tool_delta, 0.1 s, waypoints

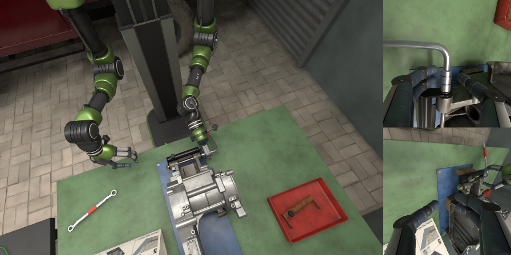R -285 731 207, 63 78 -6, 73 -56 39, 30, tips 0 -24 146, 12 23 146, -12 23 146. L 30 812 266, 27 87 -41, 28 -48 -83, 38, tips 0 28 145, 12 -27 147, -12 -27 147. Base. Camera 1682, -4 90 44, 100 5 0

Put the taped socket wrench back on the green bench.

R500500500500500499499t500500500i500500500m500500500 L500500500500500500487t500492499i500507499m500507499 B500501500
